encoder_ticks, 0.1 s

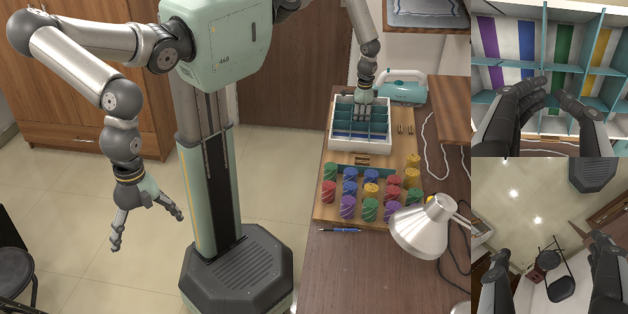R joints -12 119 3 105 -72 24 23, 420 -525 1187, 0 0 -100, 0 100 0, 126, tips 0 -75 145, 23 74 147, 0 74 147, -23 74 147. L joints 43 97 -105 100 -27 -4 36, 187 595 845, 0 0 -100, -59 81 0, 12, tips 0 17 145, 23 -13 145, 0 -13 145, -23 -13 146. Torso joints 886. Base. Camera 1081 -758 1880, -63 47 -61, 64 76 -7
1912,3400,2078,3248,1232,2325,2311,126,0,-75,145,23,74,147,0,74,147,-23,74,147,2534,3154,851,3186,1737,2005,2456,12,0,17,145,23,-13,145,0,-13,145,-23,-13,146,886,0,0,2048

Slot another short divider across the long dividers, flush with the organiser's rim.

1911,3402,2080,3248,1232,2326,2313,126,0,-75,145,23,74,147,0,74,147,-23,74,147,2533,3145,848,3180,1739,2003,2459,16,0,17,145,23,-17,147,0,-17,147,-23,-16,147,885,0,0,2048
